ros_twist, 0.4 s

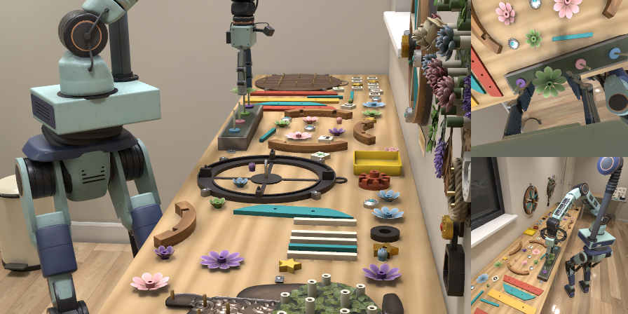R -107 535 931, 0 0 -100, 75 -66 1, 79. Base. Camera 1780 -581 1368, -83 47 -29, 50 86 -3

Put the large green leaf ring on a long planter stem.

twist: {linear: {x: 0.000, y: 0.000, z: -0.027}, angular: {x: 0.00, y: 0.00, z: 0.00}}
gripper: {position: 0.076}
cmd_vel: {linear: {x: 0.000, y: 0.000}, angular: {z: 0.000}}
